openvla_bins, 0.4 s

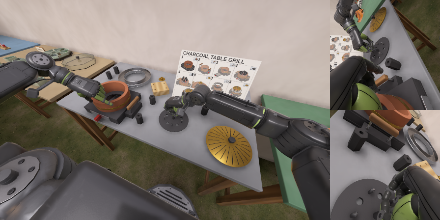R 33 24 603, -5 64 76, -78 -51 37, 0, tips 18 40 105, 20 51 107, 7 44 66, -10 41 60, -21 40 54. L -305 -37 522, 12 47 88, -97 -15 21, 70, tips 15 12 123, 15 -103 125, 6 -43 75, -10 -40 66, -22 -39 59. Base. Head 23 48. Camera 515, 0 -67 -75

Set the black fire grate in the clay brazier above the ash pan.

128 128 128 128 128 128 0 129 130 127 129 126 127 128 128 125 128 129 125 128 129 126 128 128 128 128 128 128 186 128 128 128 128 128 128 128 128 128 128 128 128 128 128 128 128 128 128 128 128
